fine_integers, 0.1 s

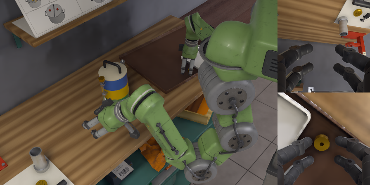R 443 -340 21, 7 3 -100, -34 94 0, 36, tips 18 -26 146, 18 26 146, -18 26 146, -18 -26 146. L 420 321 277, 75 1 -66, -2 100 0, 35, tips 18 26 147, 18 -26 146, -18 -26 146, -18 26 146. Base. Camera -103 784 997, 45 -59 -67, -83 -56 -6
44285,-33999,2104,-5305,30215,276,3637,1823,-2597,14640,1842,2640,14637,-1842,2599,14635,-1842,-2614,14629,42033,32099,27678,-202,22982,78,3546,1842,2576,14661,1842,-2569,14647,-1842,-2570,14647,-1842,2570,14646,0,0,0

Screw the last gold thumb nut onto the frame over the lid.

44327,-33916,2039,-5439,30204,284,3650,1822,-2549,14648,1842,2645,14640,-1842,2549,14640,-1842,-2578,14624,42069,32082,27658,-204,22984,83,3602,1842,2643,14688,1842,-2577,14704,-1842,-2577,14704,-1842,2578,14704,6,7,0
